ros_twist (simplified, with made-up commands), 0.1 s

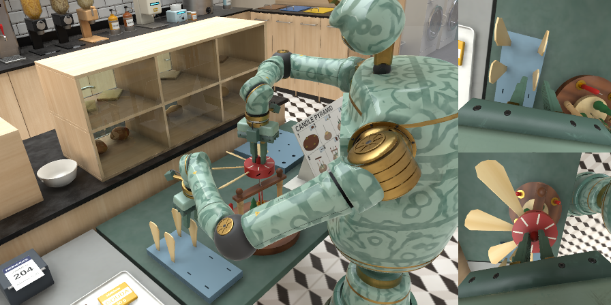R 361 -99 267, 0 -1 -100, -98 22 -1, 17. L 537 51 128, 22 -13 -97, -49 -87 0, 30. Base. Camera 129 901 853, 27 -84 -48, -96 -27 -7

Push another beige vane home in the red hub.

right_twist: {linear: {x: 0.000, y: 0.000, z: 0.000}, angular: {x: 0.00, y: 0.00, z: 0.00}}
right_gripper: {position: 0.000}
left_twist: {linear: {x: 0.019, y: -0.008, z: -0.130}, angular: {x: 0.00, y: 0.00, z: 0.00}}
left_gripper: {position: 0.030}
cmd_vel: {linear: {x: 0.000, y: 0.000}, angular: {z: 0.00}}
